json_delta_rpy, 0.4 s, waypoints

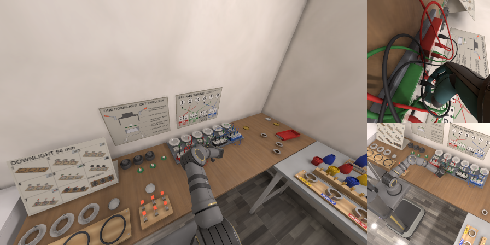R 602 -271 55, 77 -36 -53, 48 87 11, 0, tips 11 30 90, 15 47 92, 6 38 53. Base. Camera 19 123 756, 75 -34 -57, -42 -91 0

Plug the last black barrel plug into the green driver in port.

{"arm": {"position": {"x": -2.0, "y": -1.1, "z": -3.0}, "rotation": {"roll": -0.1, "pitch": 0.7, "yaw": -0.2}, "thumb": {"thumb_x": 6.6, "thumb_y": 20.1, "thumb_z": -12.8}, "index": {"index_x": 4.6, "index_y": -18.9, "index_z": -14.1}, "middle": {"middle_x": 0.0, "middle_y": 0.0, "middle_z": 0.1}}, "base": {"forward": 0.1, "left": 0.6, "turn_left": 0.0}}
